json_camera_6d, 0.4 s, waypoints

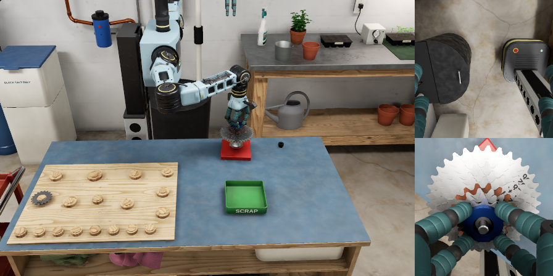R 127 -65 1627, 0 82 57, -69 41 -60, 20, tips 19 -18 131, 19 18 131, -19 18 131, -19 -19 131. L 127 -712 2135, 0 82 57, 0 57 -82, 112, tips 19 66 131, 19 -66 131, -19 -66 131, -19 66 131. Base. Camera 1031, 0 -82 -57
{"right": {"position": [0.127, -0.065, 1.627], "rotation": [0.724, 0.390, -0.569, -0.689, 0.411, -0.596], "gripper": 0.020, "thumb": [0.019, -0.018, 0.131], "index": [0.019, 0.018, 0.131], "middle": [-0.019, 0.018, 0.131], "ring": [-0.019, -0.019, 0.131]}, "left": {"position": [0.127, -0.712, 2.135], "rotation": [1.000, 0.005, 0.000, -0.002, 0.570, -0.822], "gripper": 0.112, "thumb": [0.019, 0.066, 0.131], "index": [0.019, -0.066, 0.131], "middle": [-0.019, -0.066, 0.131], "ring": [-0.019, 0.066, 0.131]}, "base": [0.000, 0.000, 0.000]}

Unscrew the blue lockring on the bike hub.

{"right": {"position": [0.127, -0.065, 1.627], "rotation": [0.724, 0.390, -0.569, -0.690, 0.411, -0.596], "gripper": 0.000, "thumb": [0.019, -0.001, 0.124], "index": [0.019, -0.004, 0.121], "middle": [-0.019, -0.005, 0.121], "ring": [-0.019, 0.005, 0.121]}, "left": {"position": [0.127, -0.713, 2.135], "rotation": [1.000, 0.004, 0.000, -0.002, 0.570, -0.822], "gripper": 0.112, "thumb": [0.019, 0.066, 0.131], "index": [0.019, -0.066, 0.131], "middle": [-0.019, -0.066, 0.131], "ring": [-0.019, 0.066, 0.131]}, "base": [0.000, 0.000, 0.000]}
